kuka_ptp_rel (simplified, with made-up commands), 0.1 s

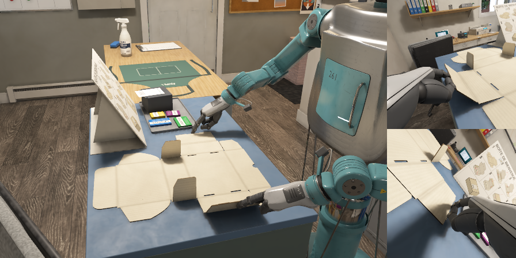R joints 16 43 -32 118 5 -74 44, 460 -286 854, 9 -18 -98, 99 -3 10, 0, tips 33 78 94, 30 111 121, 5 40 64. L joints 13 52 -22 111 53 -42 40, 476 238 894, 7 -53 -85, -100 -2 -7, 0, tips 32 -78 93, 31 -111 121, 5 -41 64. Torso joints 340. Base. Camera 809 801 1430, -23 -86 -45, -97 26 0

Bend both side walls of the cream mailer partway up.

R: PTP_REL {A1 0.01, A2 -0.03, A3 -0.02, A4 0.03, A5 -0.04, A6 -0.06, A7 0.01}
L: PTP_REL {A1 2.05, A2 -1.02, A3 -0.73, A4 2.13, A5 -2.29, A6 -4.13, A7 1.89}
